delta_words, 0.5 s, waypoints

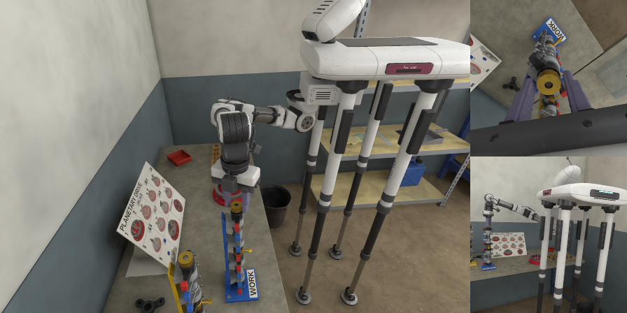R -11 461 482, 0 100 -1, 91 0 -41, 40. Base. Camera 845, -2 54 84, 100 3 0

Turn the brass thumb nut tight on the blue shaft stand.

R right 0 cw 6 close 40 B500500500
